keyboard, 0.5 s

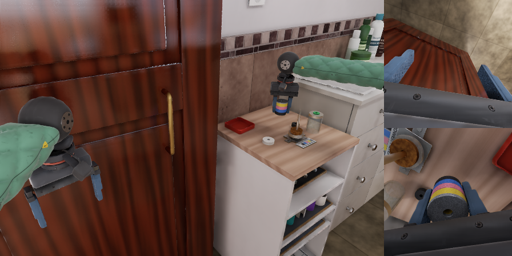R 387 496 1097, 0 100 -1, -98 0 19, 48. L -266 424 440, 0 100 0, -76 0 -65, 110. Base. Camera 596, -1 47 88, 100 1 0

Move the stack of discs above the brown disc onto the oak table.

R> f68 x4
